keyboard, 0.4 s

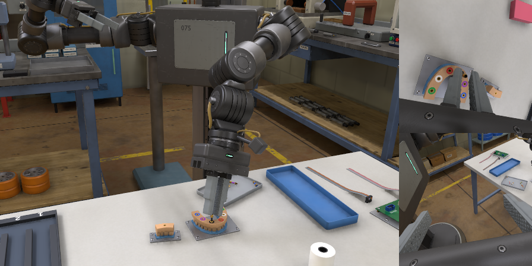R -271 140 1212, 89 42 -18, -15 -10 -98, 110. L 28 426 674, -17 87 -47, -83 -38 -41, 13. Camera 480, 0 37 93, 100 0 0

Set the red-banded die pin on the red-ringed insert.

L> r15 i6 q30 j16
